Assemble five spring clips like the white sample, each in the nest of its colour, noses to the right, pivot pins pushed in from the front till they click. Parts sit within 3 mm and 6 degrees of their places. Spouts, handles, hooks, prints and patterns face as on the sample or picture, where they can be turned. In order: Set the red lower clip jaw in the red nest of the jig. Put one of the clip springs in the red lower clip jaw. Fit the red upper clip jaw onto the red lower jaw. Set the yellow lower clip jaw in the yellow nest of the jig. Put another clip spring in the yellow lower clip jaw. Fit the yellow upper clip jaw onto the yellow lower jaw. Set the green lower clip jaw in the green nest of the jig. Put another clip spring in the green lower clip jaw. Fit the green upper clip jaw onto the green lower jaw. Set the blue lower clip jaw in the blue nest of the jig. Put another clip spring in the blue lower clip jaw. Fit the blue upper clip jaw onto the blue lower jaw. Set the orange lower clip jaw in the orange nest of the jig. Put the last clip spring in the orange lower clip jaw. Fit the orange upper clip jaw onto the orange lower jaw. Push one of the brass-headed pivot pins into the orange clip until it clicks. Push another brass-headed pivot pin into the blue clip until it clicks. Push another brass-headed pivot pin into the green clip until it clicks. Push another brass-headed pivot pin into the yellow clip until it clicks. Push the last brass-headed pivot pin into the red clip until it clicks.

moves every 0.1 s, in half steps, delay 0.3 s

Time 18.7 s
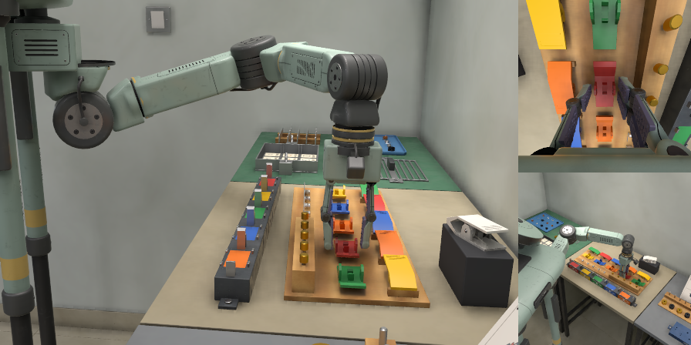C515 R537580461499600499400499507044e499518544

R500500500500500500460
R500500500500500500460
R500500500500500500464
hold
hold
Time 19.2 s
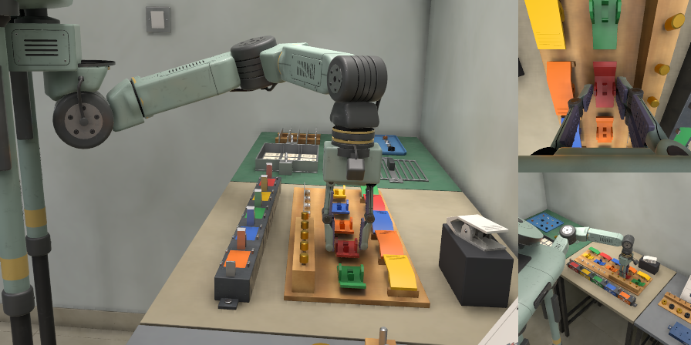C515 R537580461499600499400499507036e499518544

hold
hold
R500486500
R497470506
R490452528
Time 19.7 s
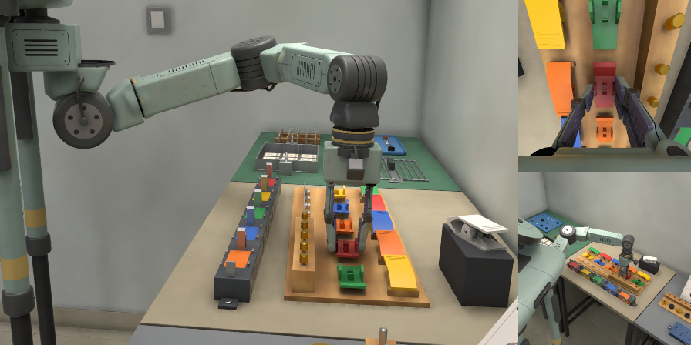C515 R537580461499600499400499507034e499518544

R478444549
R471448570
R466460581500502502500e468494577
R465468587e468512581
